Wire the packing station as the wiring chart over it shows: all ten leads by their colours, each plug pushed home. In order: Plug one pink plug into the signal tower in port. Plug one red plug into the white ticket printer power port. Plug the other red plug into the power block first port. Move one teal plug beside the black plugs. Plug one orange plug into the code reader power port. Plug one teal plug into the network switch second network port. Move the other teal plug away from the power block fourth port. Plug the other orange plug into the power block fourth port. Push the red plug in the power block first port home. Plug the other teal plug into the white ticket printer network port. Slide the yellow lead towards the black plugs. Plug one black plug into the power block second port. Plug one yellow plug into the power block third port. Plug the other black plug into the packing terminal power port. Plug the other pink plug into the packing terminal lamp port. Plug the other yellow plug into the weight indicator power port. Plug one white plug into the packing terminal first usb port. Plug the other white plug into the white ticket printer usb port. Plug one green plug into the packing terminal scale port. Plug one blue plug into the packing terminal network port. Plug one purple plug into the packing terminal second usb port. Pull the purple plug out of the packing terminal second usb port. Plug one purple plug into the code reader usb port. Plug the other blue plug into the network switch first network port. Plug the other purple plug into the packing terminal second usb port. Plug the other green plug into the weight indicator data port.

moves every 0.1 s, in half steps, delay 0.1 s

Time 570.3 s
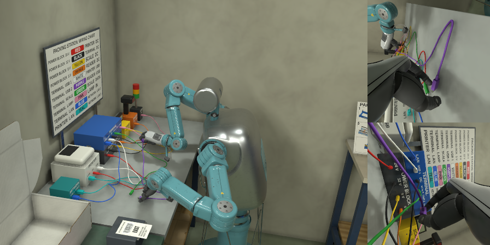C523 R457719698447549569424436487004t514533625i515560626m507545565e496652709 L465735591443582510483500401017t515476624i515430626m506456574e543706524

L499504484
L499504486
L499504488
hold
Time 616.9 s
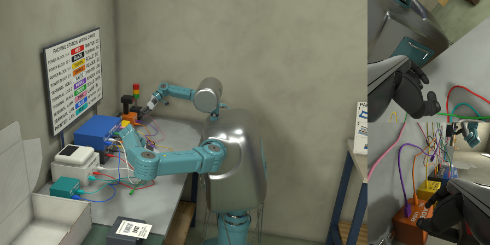C523 R445722796425567503492495400016t515525624i516569626m507543574e542690788 L472726628500599516400501495012t517472606i517434607m507457574e473678559

L447526423490536500500
L427526436490536500500
L423528447490534502500e485500526
L432528457491528504500e485488528
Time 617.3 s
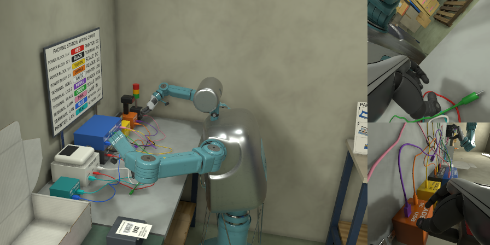C523 R445722797425567503492496400016t516525624i516569626m507543574e542690788 L461731615503599510402501517013t517473607i518433608m507457574e472680559

L451526472493520504500e489482525
L470520484497512503500e492486518
R500500500 L486510493e498486509
Le499492504
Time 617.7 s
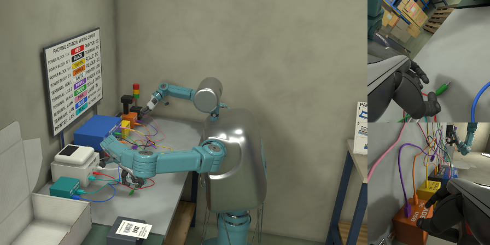C523 R445723797425567503492496400016t515525624i516569626m507543574e542690788 L452736610502600507405500530013t517473607i518433608m507457574e470678563

hold
hold
R500488490t500503500i500496500
R502470479500502498500t500505499i500494499
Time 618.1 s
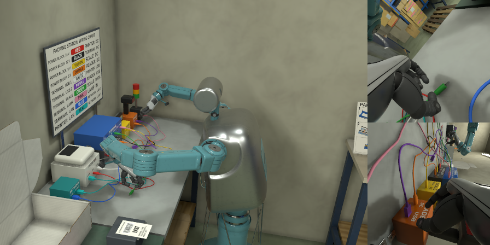C523 R445722796426567503492495400016t516525624i516569626m507543574e542690788 L452736610502600507405500530013t517473607i518433608m507457574e470677564

R502446461499504496500t501517495i502482494m500500498 L500500500
R502434444501504496500t500501500i500497499m499500500
R501434428501504496500t500510497i501490497m500500498
R500444414501504494500t499493503i498509503m500500501
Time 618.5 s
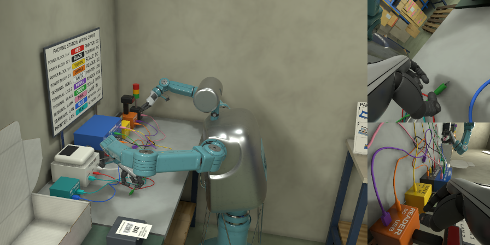C523 R445709785428569505489496401001t516534623i516558623m506543573e547686789 L452736610502600507405500530013t517473607i518433608m507457574e470677564

R497462400501506494500e511480502
R495476393499506494500
R494488389499504494500
R494494389499504494500t500499500i500501500
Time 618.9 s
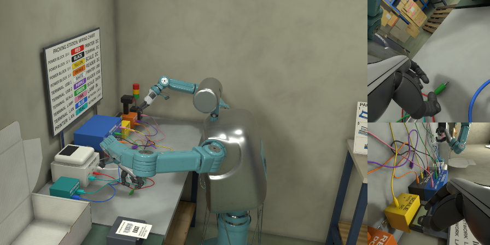C523 R445704763431572509485497401009t515529625i515564625m506543574e547682789 L452736610502600507404500530013t517473607i518433608m507457574e470677563

R492500387498506492500
R490500388498506492500e463476488
R490500388499504494500e458474485
R492502389499506494500e451474480
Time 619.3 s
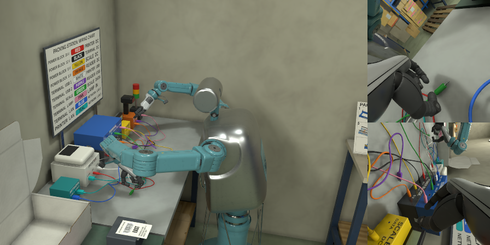C523 R443703742435575511481498402010t515529625i515565625m506543574e542680788 L452736610502600507405500530013t517473607i518433608m507457574e470677563

R494516395501506494500e453476480
R496528405501506494500
R504552423499506494500
R509574445499506494500
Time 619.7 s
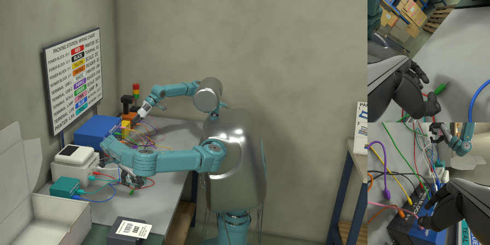C523 R442708721439578514476500403010t515529625i515565625m506543574e532674783 L452736610502600507405500530013t517473607i518433608m507457574e470677564

R510588469499504494500
R512588487499504494500
R512572499e498522502
R509548504500502498500
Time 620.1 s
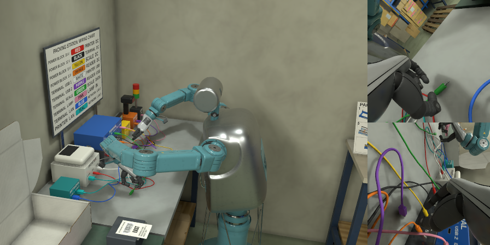C523 R445727715443580516473500404010t515529625i515565625m506543574e527680781 L452736610502600507405500530013t517473607i518433608m507457574e470677563

R505524503
hold
hold
hold
R498516500
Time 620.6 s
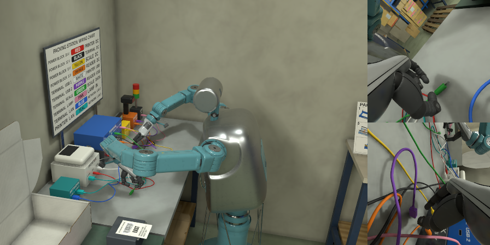C523 R445730716443581516472500404010t515529625i515565625m506543574e527681782 L452736610502600507405500530013t517473607i518433608m507457574e470677563

R500532502
R500534502
R500526500
R500518498
